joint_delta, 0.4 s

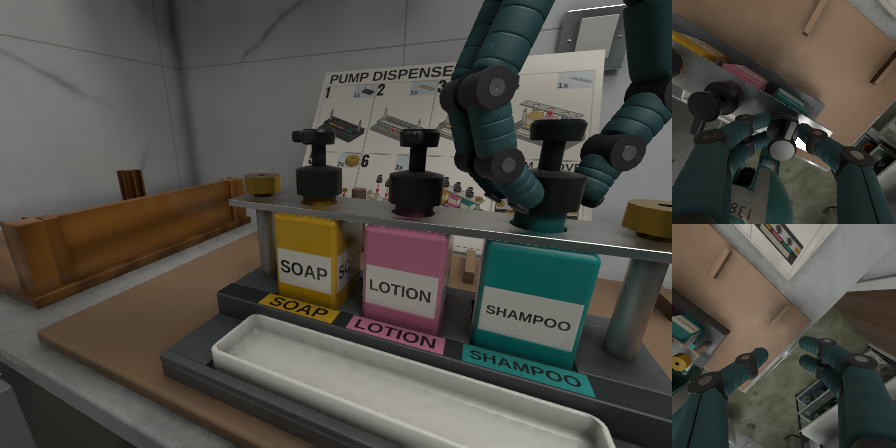R joints 110 81 -83 102 110 -92 111, 456 -288 186, 1 0 -100, 41 -91 0, 33, tips 0 -26 145, 12 24 146, -12 24 147. L joints 126 26 -88 92 -65 78 5, 369 -97 141, 0 0 -100, 12 -99 0, 25, tips 0 21 145, 12 -21 146, -12 -21 146. Torso joints 470. Base. Head 4 17. Camera 201 6 166, 95 6 -30, 6 -100 0

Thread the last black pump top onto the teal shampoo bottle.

R499499499499500501499499t500500500i500500500m500499500 L451496556506450545015485t500491498i500508498m500506498 B500500500
